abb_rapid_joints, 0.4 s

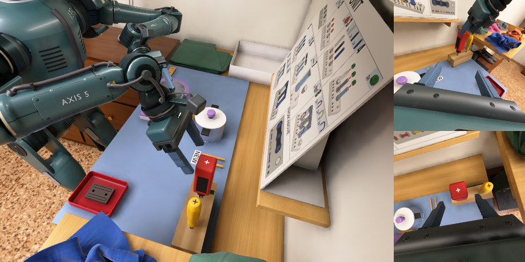R joints 108 45 -97 94 80 -75 50, 590 -226 249, 51 0 -86, 0 -100 0, 72. L joints 77 36 -78 135 27 -60 64, 426 -35 245, 66 -66 -36, -70 -71 0, 79. Torso joints 390. Base. Camera 662 -544 654, -15 68 -71, 96 28 7
T_ROB_R: MoveAbsJ [108.0,45.3,-96.5,93.8,79.7,-75.3,50.2], vmax, fine, tool0;
T_ROB_R: g_MoveTo 71.6;
T_ROB_L: MoveAbsJ [76.7,36.3,-78.2,134.9,26.9,-60.3,63.7], vmax, fine, tool0;
T_ROB_L: g_MoveTo 79.4;
Set_torso [390.0];
Set_base [0.0,0.0,0.0];

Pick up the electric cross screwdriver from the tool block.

T_ROB_R: MoveAbsJ [103.9,43.7,-97.3,90.2,77.1,-71.5,49.3], vmax, fine, tool0;
T_ROB_L: MoveAbsJ [76.7,36.3,-78.1,135.0,27.0,-60.5,63.8], vmax, fine, tool0;
Set_base [0.0,-0.1,0.0];
